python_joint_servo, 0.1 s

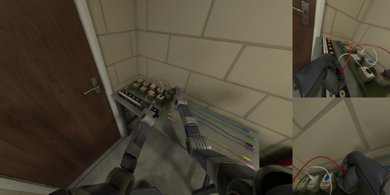R joints 13 47 -11 36 19 -9 64, 811 -272 85, 77 52 -37, 57 -82 4, 1, tips 18 34 106, 19 57 107, 7 44 64, -10 43 57, -22 42 52. L joints -46 36 22 59 -55 -35 114, 670 -88 59, 62 -58 -53, -71 -71 -4, 1, tips 18 -34 106, 19 -57 108, 7 -44 64, -10 -43 57, -22 -41 52. Torso joints 607. Base. Camera 118 -8 626, 75 -6 -66, -8 -100 0
right.servo_j([0.223, 0.828, -0.194, 0.635, 0.325, -0.160, 1.114])
right.gripper.move(0.001)
right.move_thumb(0.018, 0.034, 0.106)
right.move_index(0.019, 0.057, 0.107)
right.move_middle(0.007, 0.044, 0.064)
right.move_ring(-0.010, 0.043, 0.057)
right.move_little(-0.022, 0.042, 0.052)
left.servo_j([-0.801, 0.622, 0.389, 1.022, -0.955, -0.609, 1.987])
left.gripper.move(0.001)
left.move_thumb(0.018, -0.034, 0.106)
left.move_index(0.019, -0.057, 0.108)
left.move_middle(0.007, -0.044, 0.064)
left.move_ring(-0.010, -0.043, 0.057)
left.move_little(-0.022, -0.041, 0.052)
torso.move(0.607)
base.move(0.000, 0.000, 0.000)

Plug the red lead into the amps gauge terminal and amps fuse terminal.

right.servo_j([0.223, 0.830, -0.195, 0.631, 0.327, -0.157, 1.114])
right.gripper.move(0.000)
right.move_thumb(0.018, 0.038, 0.105)
right.move_index(0.019, 0.053, 0.105)
right.move_ring(-0.010, 0.042, 0.057)
right.move_little(-0.021, 0.042, 0.052)
left.servo_j([-0.801, 0.617, 0.390, 1.029, -0.949, -0.610, 1.981])
left.gripper.move(0.000)
left.move_thumb(0.018, -0.036, 0.106)
left.move_index(0.019, -0.052, 0.106)
